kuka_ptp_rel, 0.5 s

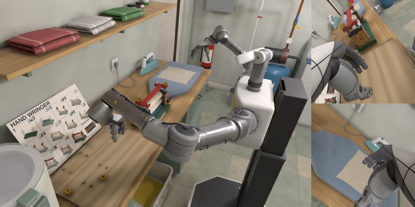R joints -15 83 55 127 91 -94 29, 412 -533 1106, 0 0 -100, 100 0 0, 104, tips 9 -10 133, 25 112 135, 7 113 135, -11 113 131. L joints 90 84 -80 88 140 -77 -66, 604 391 1029, 0 -1 -100, -7 100 -1, 42, tips 14 -22 134, 26 -80 135, 7 -80 135, -11 -43 71. Torso joints 624. Base. Camera 164 1111 1747, 28 -79 -54, -93 -35 3

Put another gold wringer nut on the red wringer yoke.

R: PTP_REL {A1 -0.03, A2 -0.06, A3 -0.07, A4 0.05, A5 -0.08, A6 0.06, A7 -0.01}
L: PTP_REL {A1 -7.09, A2 -3.95, A3 0.19, A4 -20.81, A5 0.50, A6 -11.47, A7 -19.91}
L: GRIP(42.1)
